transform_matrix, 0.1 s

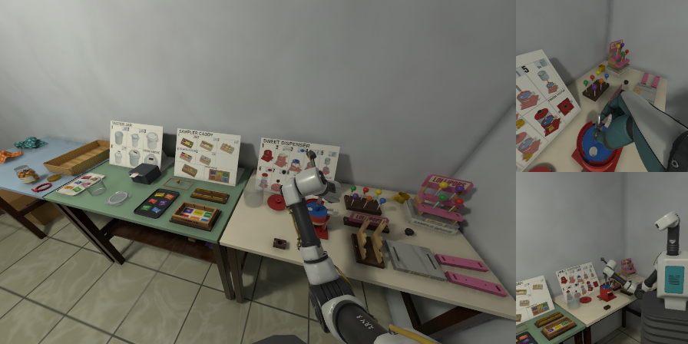R 515 -421 205, 53 -15 -84, -26 -96 0, 8, tips 16 31 124, 16 63 125, 7 45 63, -10 43 56, -22 42 50. Base. Camera 90 -27 681, 78 -22 -59, -27 -96 1
matrix: 0.807 -0.264 0.529 0.515 -0.220 -0.964 -0.145 -0.421 0.548 0.001 -0.836 0.205; gripper: 0.008; thumb: 0.016 0.031 0.124; index: 0.016 0.063 0.125; middle: 0.007 0.045 0.063; ring: -0.010 0.043 0.056; little: -0.022 0.042 0.050
base: 0.000 0.000 0.000

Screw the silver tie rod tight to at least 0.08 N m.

matrix: 0.871 0.201 0.448 0.515 0.180 -0.980 0.088 -0.423 0.457 0.004 -0.890 0.206; gripper: 0.011; thumb: 0.016 0.029 0.124; index: 0.016 0.065 0.126; middle: 0.007 0.045 0.065; ring: -0.010 0.042 0.057; little: -0.022 0.041 0.052
